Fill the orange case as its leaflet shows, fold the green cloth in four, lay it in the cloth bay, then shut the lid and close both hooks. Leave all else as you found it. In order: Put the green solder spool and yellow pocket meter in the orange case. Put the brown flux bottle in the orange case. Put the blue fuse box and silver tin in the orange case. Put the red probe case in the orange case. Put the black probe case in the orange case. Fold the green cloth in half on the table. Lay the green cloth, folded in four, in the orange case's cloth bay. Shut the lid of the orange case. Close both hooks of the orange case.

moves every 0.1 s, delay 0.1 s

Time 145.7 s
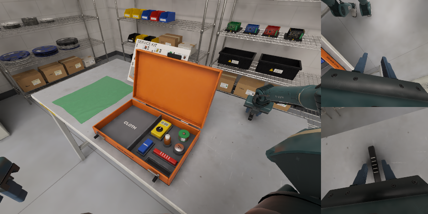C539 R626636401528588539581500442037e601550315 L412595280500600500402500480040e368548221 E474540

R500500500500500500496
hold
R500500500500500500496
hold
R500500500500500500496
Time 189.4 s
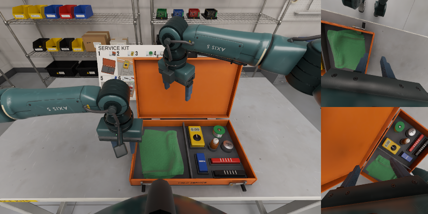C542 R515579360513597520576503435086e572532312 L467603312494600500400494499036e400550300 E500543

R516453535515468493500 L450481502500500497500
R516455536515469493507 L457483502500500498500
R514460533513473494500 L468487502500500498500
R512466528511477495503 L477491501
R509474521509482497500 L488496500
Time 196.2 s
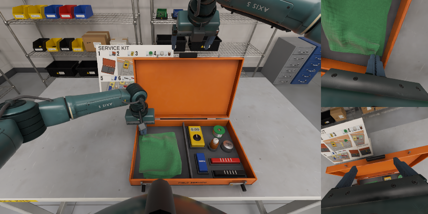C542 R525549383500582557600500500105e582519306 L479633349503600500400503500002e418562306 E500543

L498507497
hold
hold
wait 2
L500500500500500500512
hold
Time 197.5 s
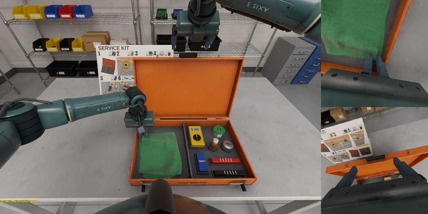C542 R525549383500582557600500500105e582519306 L478634348503600500400503499014e417563305 E500543

L501476496500500500503
L502478491500495500503
L501480485500488500504
L501486477499477500500
L499494470499466500505
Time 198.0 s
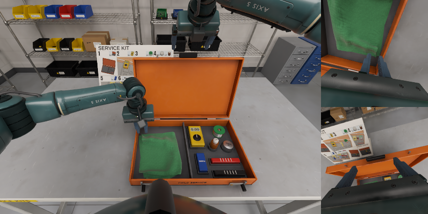C542 R525549383500582557600500500105e582519306 L478623344503600501400503491021e413558305 E500543

L499500466499460500500
L498502466499458499504
L499502467500457499500
L499501466500457500505
L499501465499457500500
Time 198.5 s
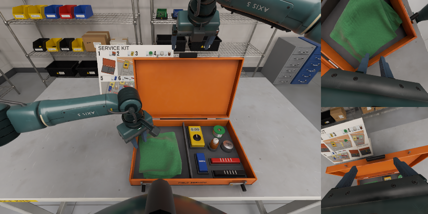C542 R525549383500582557600500500105e582519306 L478622328503600503430504429030e406561301 E500543

L499501466499457500503
L498501470499461500500
L499501476499469500500
L499501484499480500500
L500501493500491500500
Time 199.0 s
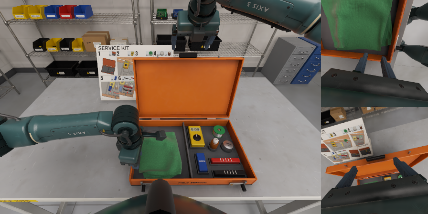C542 R525549383500582557600500500105e582519306 L477622311500600503493503400038e403567298 E500543

hold
hold
hold
L500509501500500500497
L501519501500500500493
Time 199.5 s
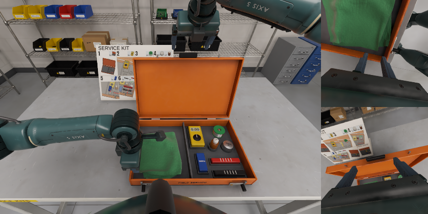C542 R525549383500582557600500500105e582519306 L477622309500600504501504400037e403568297 E500543

L501525500
L501525500
L501521500
L500517500
L500514500
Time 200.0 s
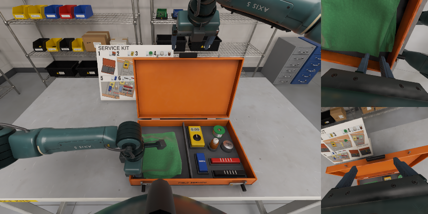C542 R525549383500582557600500500105e582519306 L478634309500600503500503400031e404572295 E500543

L500512500
L500508500
hold
hold
L500503499499500500500
L500503500499500500492
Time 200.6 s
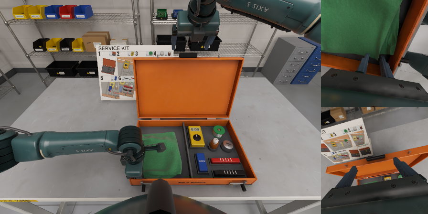C542 R525549383500582557600500500105e582519306 L478638310500600504501504400031e404574295 E500543

L500504501
L500504502499500500486
L500504501
L499504500499501500492
L499503502
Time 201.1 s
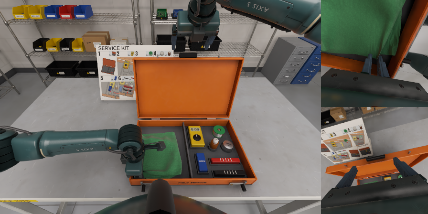C542 R525549383500582557600500500105e582519306 L478638311500600504501504400015e404574295 E500543

L499502503
L499501504
L499500504
L500499503
L500499501500499501495
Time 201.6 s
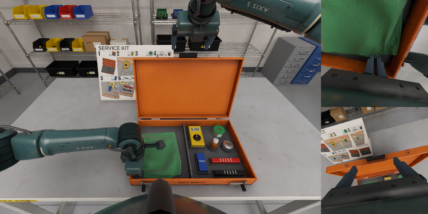C542 R525549383500582557600500500105e582519306 L478637312501600503500503400006e404574295 E500543

L500498501
L500498501500500500500
hold
hold
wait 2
L501494497
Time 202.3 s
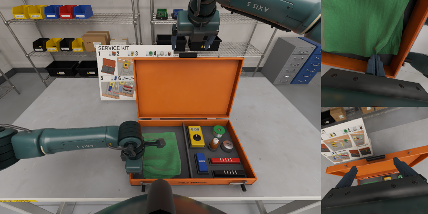C542 R525549383500582557600500500105e582519306 L478636312500600503500503400002e405573295 E500543

L503489495
L505489493
L507493491
L508496490
L508499490
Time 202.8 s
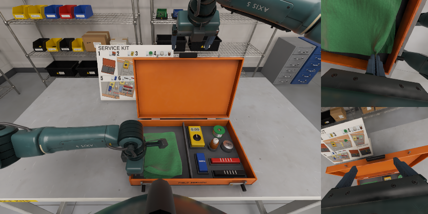C542 R525549383500582557600500500105e582519306 L480633309500600503500503400002e405572296 E500543

L507503491
L505507494
hold
hold
hold
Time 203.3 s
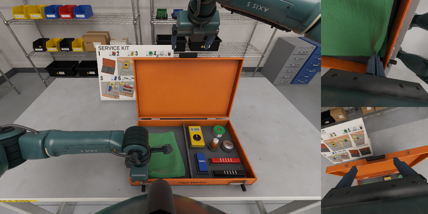C542 R525549383500582557600500500105e582519306 L483634306500600503500503400002e408574296 E500543

L500500500500500500512
hold
hold
hold
L500496500
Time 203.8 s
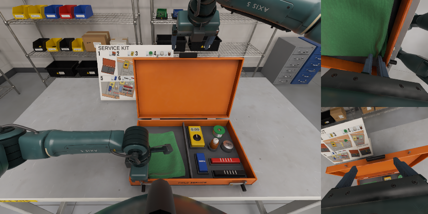C542 R525549383500582557600500500105e582519306 L483634306500600503500503400014e408574296 E500543

L500487501
L500479502
L500475502
L495474503499505500503
L488472504499514500500
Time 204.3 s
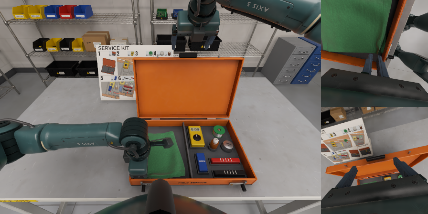C542 R525549383500582557600500500105e582519306 L483625306500600503500503400014e408571298 E500543

L479472505500525501505
L469474506500535501500
L463475506500541501506
L462475506500543501500
L462475507499544501505
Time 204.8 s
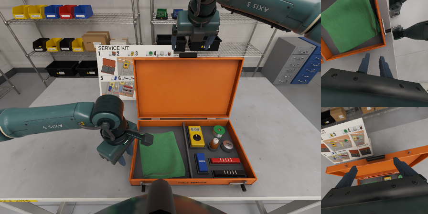C542 R525549383500582557600500500105e582519306 L468610309501600502446502416028e396559295 E500543

L462475507499545501500
L463476506500544501505
L464476506500542502500
L469480505500536502500
L476485504500528501500
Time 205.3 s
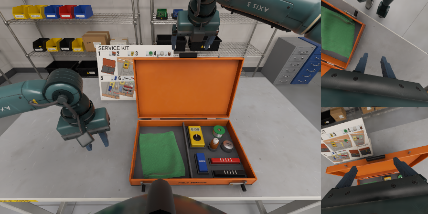C542 R525549383500582557600500500105e582519306 L447596313501600500401501484038e379547281 E500543

L485491503500518501500
hold
L499499501499502500503
L500500500499500500500
hold
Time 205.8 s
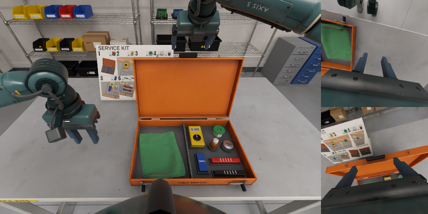C542 R525549383500582557600500500105e582519306 L443594314501600499400501500041e377546279 E500543

hold
hold
R501509506499500500490
R503516513499500500485
R503519515
R501517514
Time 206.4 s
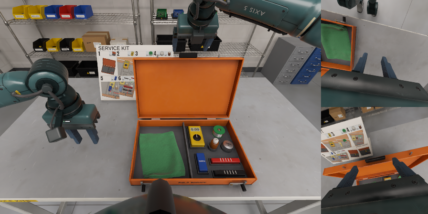C542 R525552385500583556600500500095e581521307 L443594313500600499400500500041e377546279 E500543

R500515511
R500513509
R501508505
hold
hold
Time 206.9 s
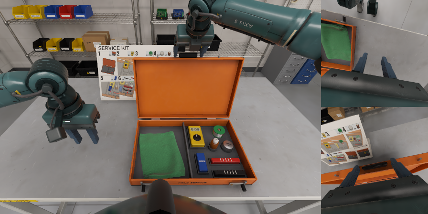C542 R526560391500583556600500500090e579524308 L443594313500600499400500500041e377546279 E500543

R500500500500500500460
R500500500500500500460
R500500500500500500460
R500500500500500500460
R500500500500500500460
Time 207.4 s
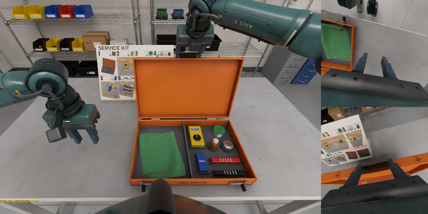C542 R526560391500583556600500500070e579524309 L443594313500600499400500500041e377546279 E500543

R500500500500500500490
R500500500500500500490
R500500500500500500490
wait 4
R500497488497500500500
R500494475493500500500
R500493460488500500500
R501493450485499499500
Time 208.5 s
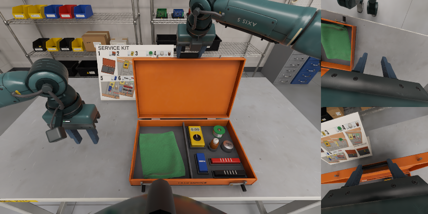C542 R526558386500585553600500500070e581523308 L443594313500600499400500500041e377546279 E500543

R501497443483499499500
R501501441484500499500
R501506440485499499500
R501511441486499499500
R502516443487499499500
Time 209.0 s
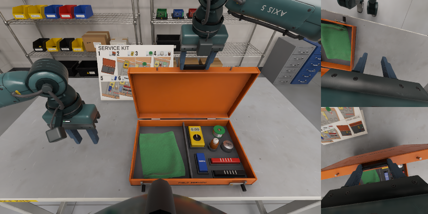C542 R526557357500595530600500500070e589521304 L443594313500600499400500500041e377546279 E500543

R502521445489499499500e515506493
R502526447490499499500e514506493
R502530449492500499500
R502534453493500499500
R502537457494499499500
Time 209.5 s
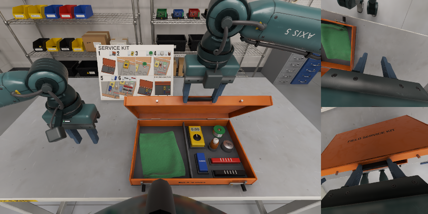C542 R526568328499599514600500500070e597524300 L443594314500600499400500500041e377546279 E500543

R502542461495499499500
R503546463
R503549469
R503551473
R503550479500500500500
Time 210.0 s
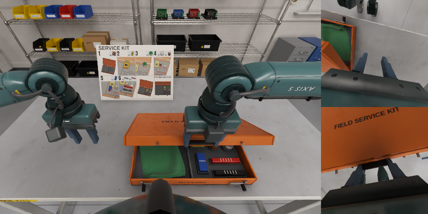C542 R526590307500600509600500500070e601534299 L443594314500600499400500500041e377546279 E500543

R503548484500499500500
R503541490501499499500e497519501
R502534494502499500500
R502529497502499500500
R502528498502499500500
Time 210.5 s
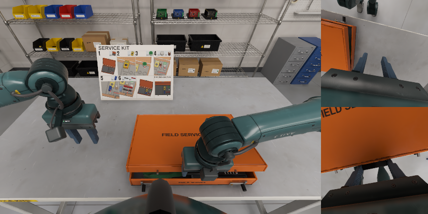C542 R526612298500599512600500500070e600546300 L443594314500600499400500500041e377546279 E500543

R503525499
R502521500501499500500
R502513501
R502506501
hold
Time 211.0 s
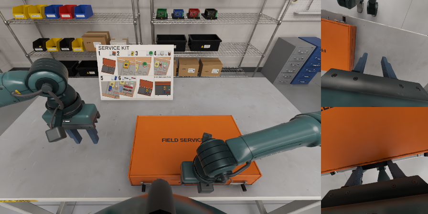C542 R526623296500599515600500500070e599553299 L443594314500600499400500500041e377546279 E500543

hold
R502502501500499500516 L509505496
R502500501 L518511491
R501490502 L528517486
R500479502499500500500 L534521482500500500503
R503472506 L540525479
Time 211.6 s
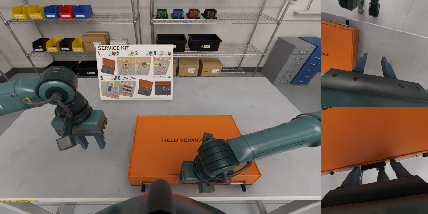C542 R527620296500599515600500501086e600551299 L452599309500600499400500500041e383550286 E500543

R508468511500500500492 L543527478
R514462516499500500500 L545528477e536520527
R518456521498500500487 L543527477
R521453526498500499500 L539524480
R523452527497500499492 L533521482
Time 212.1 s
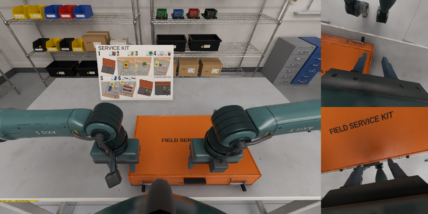C542 R532603303500599513600500501071e606540295 L472612298500600499400500500044e397559297 E500543

R526452526497500500500 L525516487
R529458522497500500493 L517511491
R534485507497500500500 L509505495
R537515490496500500496
R533537478496500500500 L500500500
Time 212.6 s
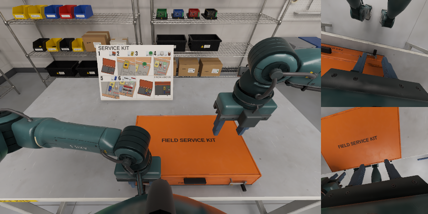C542 R547583314500600507600500501056e617532283 L484620292500600500400500500044e410566301 E500543

R526546473497500500497e520517467 L500500500
R521550471498500499500e516513470
R520549471498500499497
R519544474498500500500
R517538478498500500500
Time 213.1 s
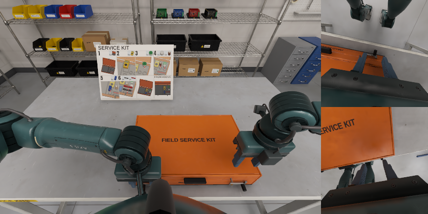C542 R562608299500600502600500501046e628542263 L484620292500600500400500500044e410566301 E500543

R512529483
R508520488499500500500
R504510494
R502503498
hold
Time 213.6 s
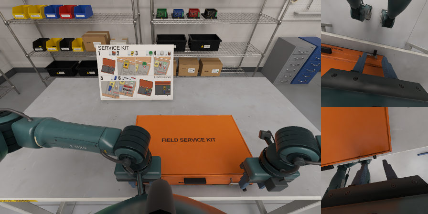C542 R567619292500600500600500501046e630544257 L484619292500600500400500500044e410566302 E500543

R500500500
hold
hold
R500510501500500500489 L499511499500500500492
R501521502500500500486 L498521498500500500488
R501524502 L498525498
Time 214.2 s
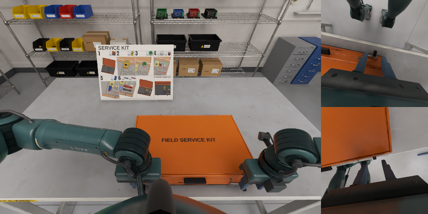C542 R567622292500600500600500501036e630544258 L484623292500600499400500500034e410566301 E500543

R501522502 L499523499
R500519501 L499520499
R500516500 L499517499
R500510500 L500509500
L500503500
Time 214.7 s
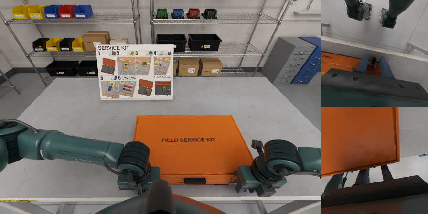C542 R568633293500600500600500501032e628548262 L483633291500600499400500500032e409572298 E500543

hold
R500499500500500500468 L500500500500499500468
hold
hold
hold
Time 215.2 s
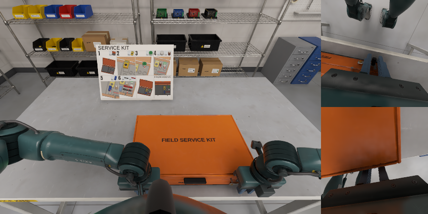C542 R568633293500600500600500501015e628548262 L484633291500600500400500499015e409572298 E500543

hold
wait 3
R499494499 L501494500
R497489499 L503489500
R495485499 L505485500
R491485499 L509484499
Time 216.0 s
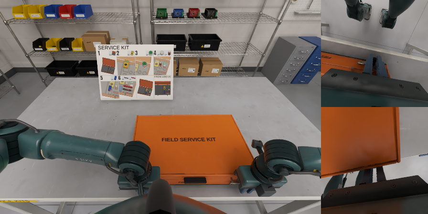C542 R568631293501600499600499501011e628548261 L483632291499600499400499499011e409571299 E500543

R487486498 L513485499
R482487498 L518487498
R477488497 L523488498
R472490497 L529489498
R479496499 L522495500
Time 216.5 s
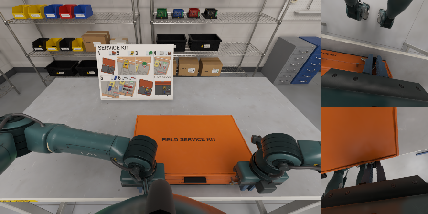C542 R564625293503600500600497500012e628547264 L487626291497600499400497499012e414569302 E500543

R481500499 L520499500500501496500
R489501499500499502500 L512500500
hold
hold
R495500499500499502519 L505500500500500498519
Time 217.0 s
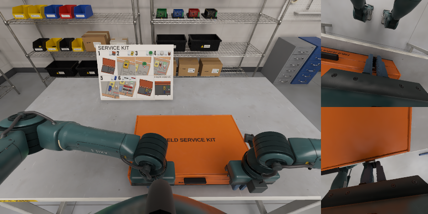C542 R559624293502600500600498500011e625548269 L493625291498600500400498499011e419570304 E500543

hold
hold
hold
hold
hold
R500495500e499496501 L499494500
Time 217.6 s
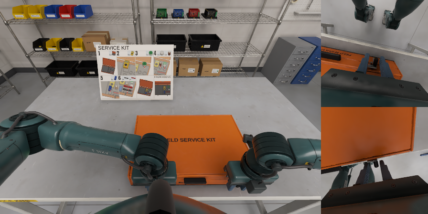C542 R557624293500600500600500501030e625548269 L494625291500600500400500499030e420570304 E500543

R500486500e501490500 L499484500
R501477501e502489497 L499475500
R501472502 L497469501
R503471508500500500511 L488471505500500500508
R506474516 L474477512
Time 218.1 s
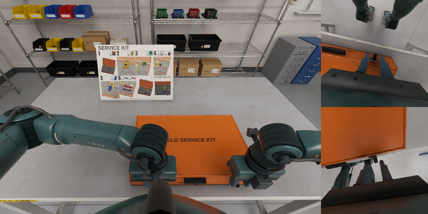C542 R557615293500600500600500501030e626544268 L493615292500600500400500499030e419565305 E500543

R508478524500500500516 L461483518500500500516
R510480528 L453486522
R511481530500501500515 L449487523500501500512
R512481531 L448487523
R511481532500500499516 L448486523500500501511
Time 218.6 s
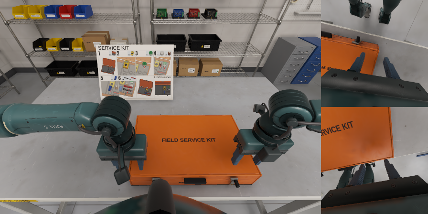C542 R562603305499600500600501501059e626540268 L473606301501600500400501499058e398557297 E500543

R511482531 L448486524
R510484528500500500506 L448486524501500501512
R508488521 L448487524
R505493512 L451488522
R502497505 L457489519
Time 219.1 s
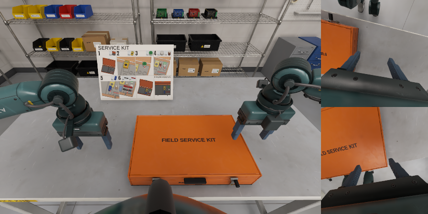C542 R568594321500600500600500500080e624537272 L442598314500600500400500499080e376548277 E500543

L466491515
L475493511
L484496507
L494498504
L499500501
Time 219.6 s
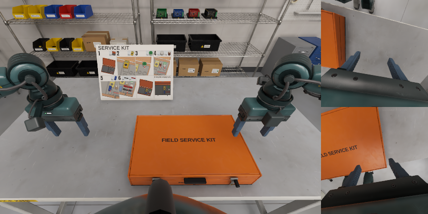C542 R568594321500600500600500501080e624537272 L428594321500600500400500500080e372546271 E500543

hold
hold
hold
L500500500
hold
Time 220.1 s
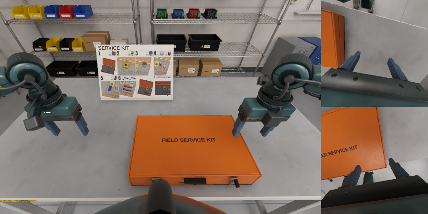C542 R568594321500600500600500501080e624537272 L428594321500600500400500499080e372546271 E500543

hold
hold
hold
hold
hold
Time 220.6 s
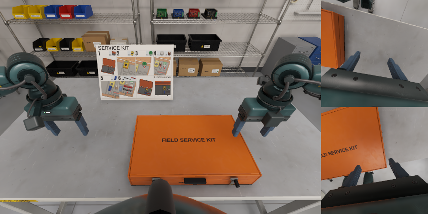C542 R568594321500600500600500501080e624537272 L428594321500600500400500499080e372546271 E500543

done
